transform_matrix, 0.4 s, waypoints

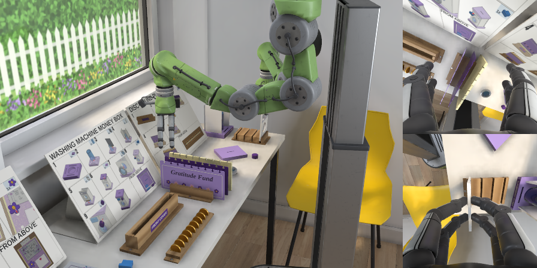R 150 -405 142, 2 0 -100, 96 -27 2, 2, tips 18 -10 147, 18 8 147, -18 8 147, -18 -9 147. L 484 61 201, 0 0 -100, 18 -98 0, 126, tips 18 74 147, 18 -74 147, -18 -74 147, -18 74 147. Base. Camera 157 1512 812, 13 -92 -38, -99 -13 -1
right matrix: 0.266 0.964 0.020 0.150 0.964 -0.266 -0.001 -0.405 0.005 0.019 -1.000 0.142; gripper: 0.002; thumb: 0.018 -0.010 0.147; index: 0.018 0.008 0.147; middle: -0.018 0.008 0.147; ring: -0.018 -0.009 0.147
left matrix: 0.984 0.178 -0.002 0.484 0.178 -0.984 -0.002 0.061 -0.002 0.001 -1.000 0.201; gripper: 0.126; thumb: 0.018 0.074 0.147; index: 0.018 -0.074 0.147; middle: -0.018 -0.074 0.147; ring: -0.018 0.074 0.147
base: 0.000 0.000 0.000

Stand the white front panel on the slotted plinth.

right matrix: 0.266 0.964 0.020 0.160 0.964 -0.266 -0.002 -0.409 0.004 0.020 -1.000 0.178; gripper: 0.000; thumb: 0.018 0.025 0.123; index: 0.018 -0.038 0.108; middle: -0.018 -0.035 0.112; ring: -0.018 0.035 0.112
left matrix: 0.984 0.178 -0.002 0.484 0.178 -0.984 -0.001 0.061 -0.002 0.001 -1.000 0.201
